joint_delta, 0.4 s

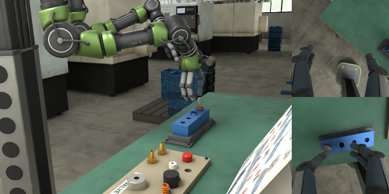R joints -7 2 96 28 -66 128, 543 -123 135, 10 -2 -99, -61 -79 -4, 49, tips 0 -34 145, 12 32 147, -12 32 147. L joints 12 -4 116 40 -95 84, 506 236 219, 37 7 -93, 8 -100 -4, 126, tips 0 75 145, 12 -74 147, -12 -74 147. Torso joints 831. Base. Camera 376 -1107 397, 0 97 -26, 100 -1 -3

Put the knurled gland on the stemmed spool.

R605440549577326092501t500500500i500501500m500501500 L500501499499500500500 B500500500
